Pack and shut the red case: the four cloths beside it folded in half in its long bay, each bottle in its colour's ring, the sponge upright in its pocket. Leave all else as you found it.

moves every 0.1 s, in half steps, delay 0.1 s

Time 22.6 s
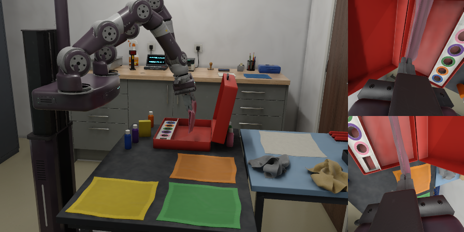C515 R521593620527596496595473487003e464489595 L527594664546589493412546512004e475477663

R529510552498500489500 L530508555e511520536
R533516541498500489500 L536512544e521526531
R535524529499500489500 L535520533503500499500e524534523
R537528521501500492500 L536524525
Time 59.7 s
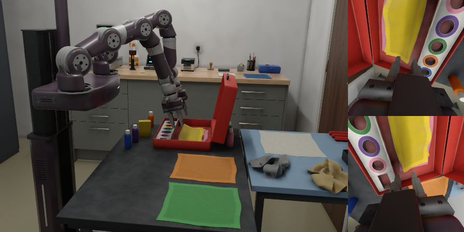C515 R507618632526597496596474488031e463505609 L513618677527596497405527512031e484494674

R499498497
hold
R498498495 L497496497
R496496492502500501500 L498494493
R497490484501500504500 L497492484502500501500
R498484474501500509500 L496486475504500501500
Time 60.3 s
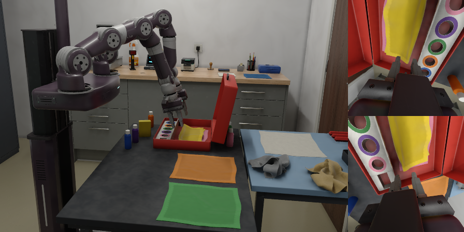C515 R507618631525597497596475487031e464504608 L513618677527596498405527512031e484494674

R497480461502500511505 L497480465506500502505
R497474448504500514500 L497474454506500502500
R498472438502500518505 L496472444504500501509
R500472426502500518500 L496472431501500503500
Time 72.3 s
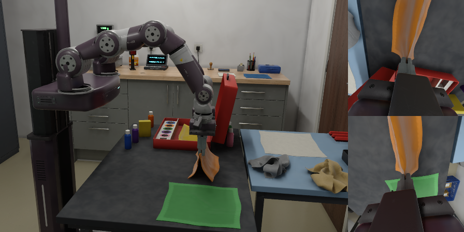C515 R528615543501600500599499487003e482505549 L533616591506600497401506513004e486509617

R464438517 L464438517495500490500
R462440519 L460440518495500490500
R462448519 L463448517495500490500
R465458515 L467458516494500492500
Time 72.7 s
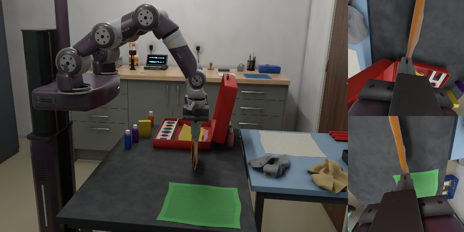C515 R520601547501600500599499487003e474489552 L526602594514599492402515512004e477490621

R475470511 L476472513496500494500
R485482507 L484482509
R494492504 L492492504
R497498503 L497496501500500500500
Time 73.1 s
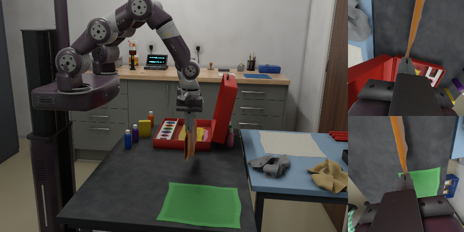C515 R516596549500600500599500487003e471485553 L521597597518598490403519512004e474485623

R497498501
hold
hold
hold
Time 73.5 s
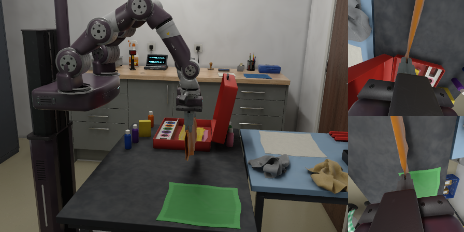C515 R516596549500600500599500487003e471485553 L521597597518598490403519512004e474484623

hold
hold
hold
L497498501
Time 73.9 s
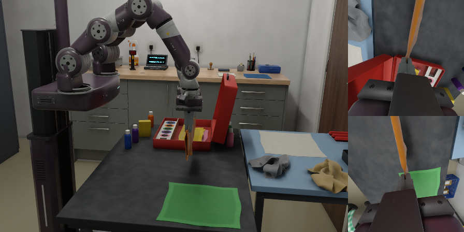C515 R516596549500600500599500487003e471485553 L521597597518598490403519512004e474484623

hold
hold
hold
hold
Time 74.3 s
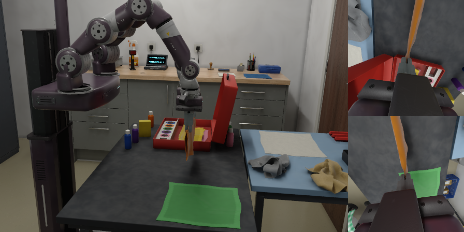C515 R516596549500600500599500487003e471485553 L521597597518598490403519512004e474484623

hold
hold
hold
hold
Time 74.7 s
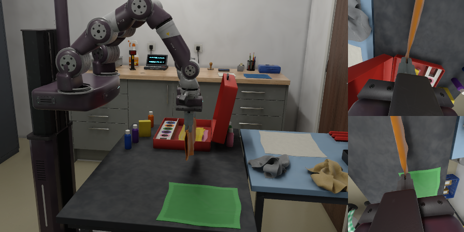C515 R516596549500600500599500487003e471485553 L521597597518598490403519512004e474484623

hold
hold
hold
hold
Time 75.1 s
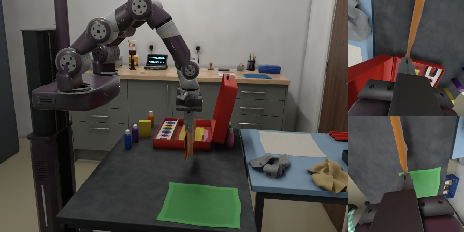C515 R516596549500600500599500487003e471485553 L521597597518598490403519512004e474484623

hold
hold
hold
hold
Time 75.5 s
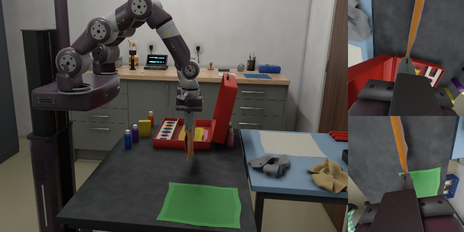C515 R516596549500600500599500487003e471485553 L521597597518598490403519512004e474484623

hold
hold
hold
hold
hold
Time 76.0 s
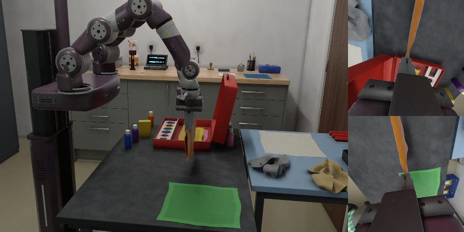C515 R516596549500600500599500487003e471485553 L521597597518598490403519512004e474484623

hold
R498498506 L498498506499500497500
R495496513 L495496513
R494494523499500497500 L493494525498500495500
R493492533 L492492535496500492500
R492490548499500497500 L491492550495500490500
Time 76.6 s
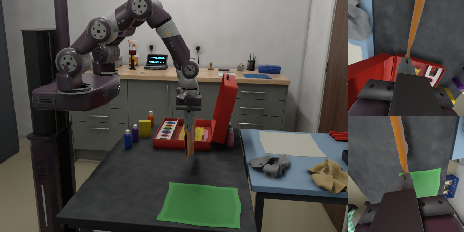C515 R515595551501600500599499487003e470484554 L521596599520597489403521512004e473483625

R491490558499500496500 L493490559494500485500
R492490567500500494500 L494488568497500484500
R493490570500500494500 L494488574500498483500
R496490575500500494500 L494490580504498482500
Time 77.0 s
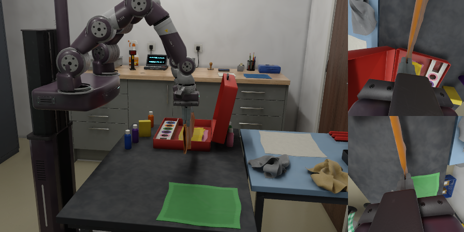C515 R514594562504600499599496487003e468482561 L520594610529595486405530511004e470479632

R495490581501500492500 L494492587506498483500
R499492584499500489500 L497494590507498486500
R503494584499500489500 L499498590510498489500
R509496585499500489500 L503500590511498491500
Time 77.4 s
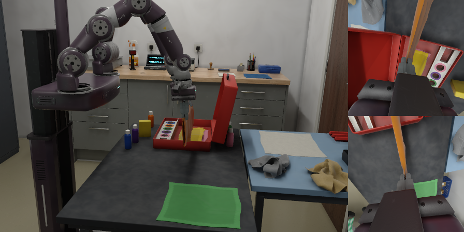C515 R513592579510600498599490487003e466480571 L520592627540591489410541511004e459482643

R511498584499500489500 L507502591512496496500
R514498587498500487500 L510502594511496498500
R518500591498500487500 L513502598511498499500e510504537
R519500591499500485500 L517500597507498498500
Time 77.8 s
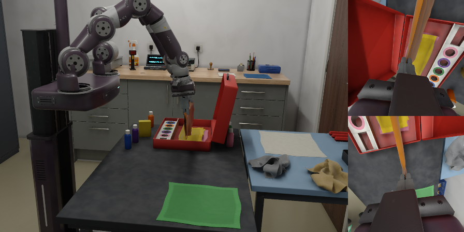C515 R516591599519598497597481487003e464483584 L522592647544590497411544513004e456484652

R523500588500500483500 L521500594
R525498581498500482500 L523498586501500496500
R526498572497500484500 L524498578499500496500
R532504560497500484500 L529502565499500496500
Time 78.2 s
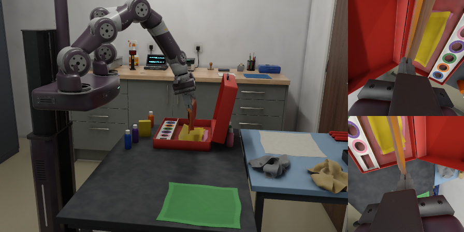C515 R521592618529596496595471487003e463488595 L528592666545589497412545513004e454491660

R539510547499500485500 L537508551499500496500
R548520533499500485500 L545518536498500495500
R554528523498500487500 L550528528498500495500
R549530512498500489500 L547528518
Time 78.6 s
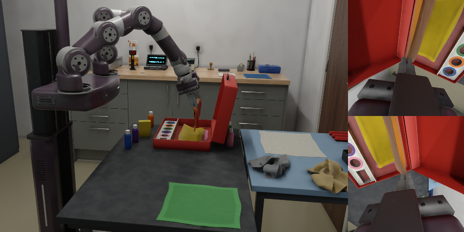C515 R529594627537593495592463488003e464495599 L535595675547588495413547512004e458497664

R542528506499500491500 L540524512499500496500
R530518500498500493500 L530516506
R518510498 L518510502
R508504494499500497500 L509502499
